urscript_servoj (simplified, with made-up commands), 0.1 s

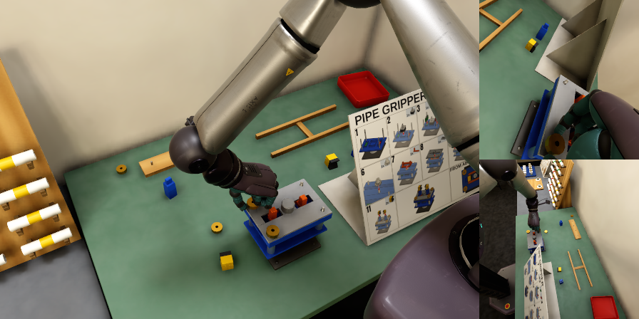R joints 3 64 39 97 119 -79 -3, 448 87 126, 0 0 -100, -32 -95 0, 15, tips 15 26 124, 15 67 125, 6 44 67, -10 42 58, -21 40 53. Torso joints 826. Camera 64 433 807, 53 -43 -73, -63 -78 0
servoj([0.0574, 1.1194, 0.6857, 1.6870, 2.0712, -1.3743, -0.0610])
rq_move(216)
set_thumb([0.015, 0.026, 0.124])
set_index([0.015, 0.067, 0.125])
set_middle([0.006, 0.044, 0.067])
set_ring([-0.010, 0.042, 0.058])
set_little([-0.021, 0.040, 0.053])
set_torso([0.826])

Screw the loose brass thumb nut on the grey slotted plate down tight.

servoj([0.0344, 1.0297, 0.6538, 1.9347, 1.6802, -1.2097, -0.2934])
rq_move(214)
set_thumb([0.015, 0.025, 0.124])
set_index([0.015, 0.068, 0.125])
set_middle([0.006, 0.044, 0.072])
set_ring([-0.010, 0.042, 0.061])
set_little([-0.021, 0.038, 0.056])
